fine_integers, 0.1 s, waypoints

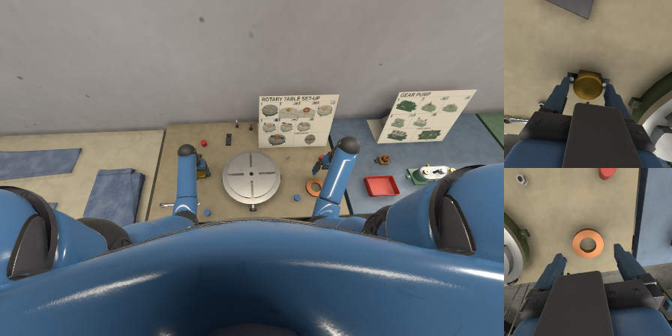R 408 -374 147, 0 0 -100, 0 -100 0, 94. L 478 264 36, 0 0 -100, 0 -100 0, 67. Base. Camera 91 -3 899, 42 -2 -91, -5 -100 0
40848,-37448,14719,-31414,0,-11,9400,47812,26386,3556,-31410,-21,29,6720,0,0,0

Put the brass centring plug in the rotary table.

40918,-37404,14688,-31414,0,-13,9400,47930,26383,3621,-31416,0,6,2720,0,0,0
